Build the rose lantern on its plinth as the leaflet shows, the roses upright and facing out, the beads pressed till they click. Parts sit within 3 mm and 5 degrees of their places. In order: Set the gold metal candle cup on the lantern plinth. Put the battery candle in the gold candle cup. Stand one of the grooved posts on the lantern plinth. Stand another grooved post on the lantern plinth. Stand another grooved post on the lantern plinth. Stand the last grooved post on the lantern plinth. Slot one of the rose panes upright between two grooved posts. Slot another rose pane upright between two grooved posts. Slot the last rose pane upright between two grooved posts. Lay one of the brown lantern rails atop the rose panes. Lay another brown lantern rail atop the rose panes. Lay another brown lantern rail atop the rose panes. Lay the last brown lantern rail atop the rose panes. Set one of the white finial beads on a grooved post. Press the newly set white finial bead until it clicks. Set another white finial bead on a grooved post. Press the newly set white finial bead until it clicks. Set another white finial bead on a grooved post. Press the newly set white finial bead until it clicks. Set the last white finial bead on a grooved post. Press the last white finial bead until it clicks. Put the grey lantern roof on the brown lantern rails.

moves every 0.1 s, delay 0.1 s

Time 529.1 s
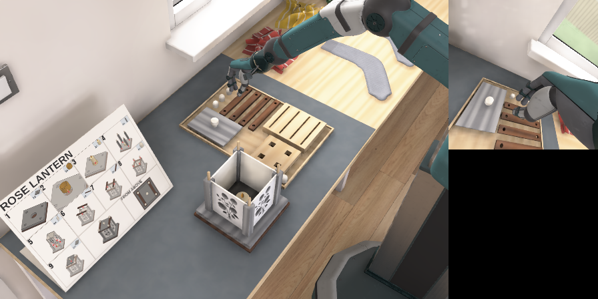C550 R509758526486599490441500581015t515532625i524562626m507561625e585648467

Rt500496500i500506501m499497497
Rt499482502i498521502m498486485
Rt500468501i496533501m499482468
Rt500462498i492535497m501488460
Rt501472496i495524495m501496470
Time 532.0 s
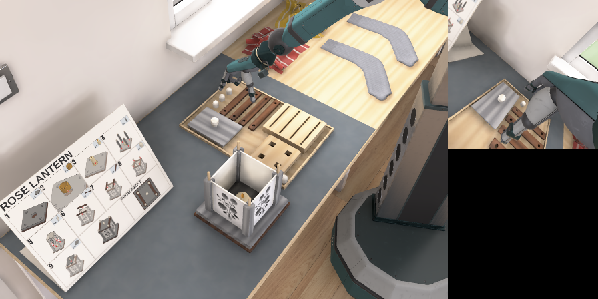C550 R509758523492599485412500548070t516488623i516601625m506544574e602648502

hold
hold
hold
hold
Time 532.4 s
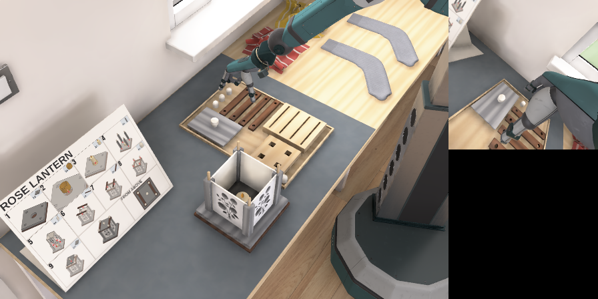C550 R509758523492599485412500548070t516488623i516601625m506544574e602648502

hold
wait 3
R500497503
R500497508500501500500t500511501i500495500
R501506517500503500500t500517501i500489500
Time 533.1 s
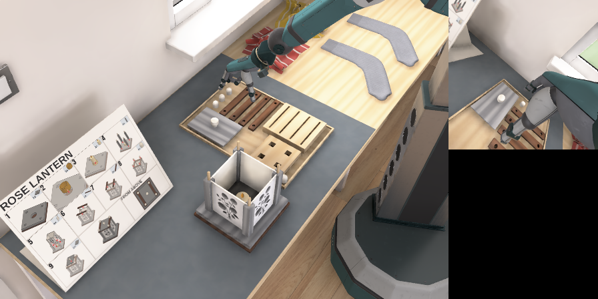C550 R508758524492599485413500549066t516490624i516599626m506544574e603647503

R501519526500504500500t499515501
R500530532500505500500t499513500i499495498
R501535535500505500500t500514500i500492499
R502537535500505501500t500513500i500488500
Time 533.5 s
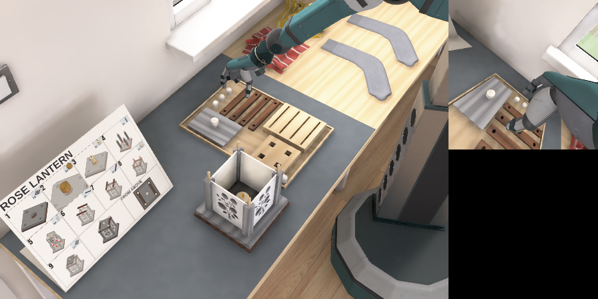C550 R508768536492599485416501554041t515510624i515588625m506544574e602659509

R502537535500505501500t500511500i500487500
R502534530500504501500t500509500i500488500
R501529525500503501500t500508500i500490500
R501522517500502501500t501500500i500497500m500500499
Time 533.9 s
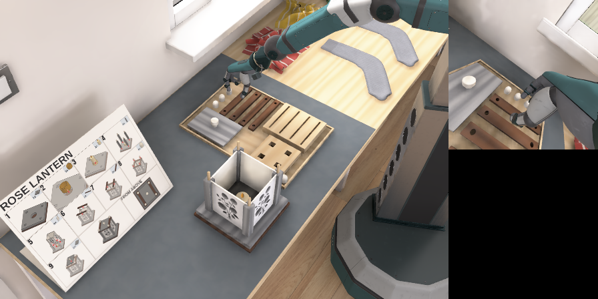C550 R509782549490599486420501559021t515522624i515572625m506544574e603676514

R501515510t500501500i500496500m500500499
R501507504t500501500
R501502501500500500500t500503499i500496499m500500498
Rt500501500i500499500m500500501
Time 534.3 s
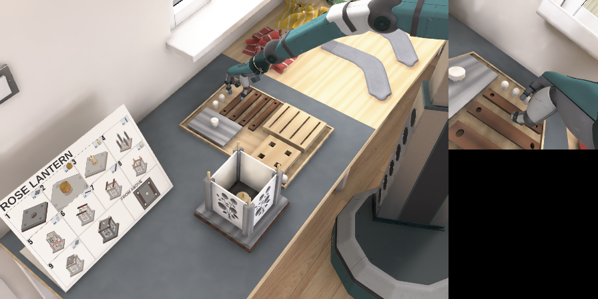C550 R509786551490599486420500560017t515524624i516568625m506544573e603682515

Rt500503500i500497500m500500499
Rt500501500i500499500m500500501
R500500500t500503500i500497500m500500499
R500502500t499500500i500501500m500500502
R500506501
R500510501500500501500t500499500
